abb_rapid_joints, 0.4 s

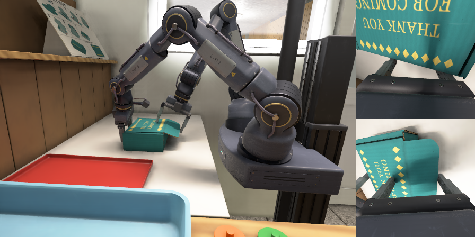R joints -43 29 -20 130 -61 19 -12, 393 -92 74, 37 1 -93, -93 -4 -37, 105. L joints -21 58 -5 74 5 44 16, 568 -35 48, 6 -34 -94, -3 94 -34, 90. Torso joints 501. Base. Camera 287 765 323, 8 -97 -25, -100 -9 3
T_ROB_R: MoveAbsJ [-42.5,29.1,-19.7,130.3,-61.0,19.1,-12.2], vmax, fine, tool0;
T_ROB_R: g_MoveTo 104.8;
T_ROB_L: MoveAbsJ [-21.0,57.9,-5.4,74.4,5.0,44.4,16.3], vmax, fine, tool0;
T_ROB_L: g_MoveTo 90.0;
Set_torso [500.7];
Set_base [0.0,0.0,0.0];

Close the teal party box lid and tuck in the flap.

T_ROB_R: MoveAbsJ [-36.6,27.6,-13.2,128.6,-52.5,23.8,-21.6], vmax, fine, tool0;
T_ROB_L: MoveAbsJ [-21.1,57.9,-5.4,74.7,5.0,44.1,16.3], vmax, fine, tool0;
Set_base [-0.1,0.0,0.0];
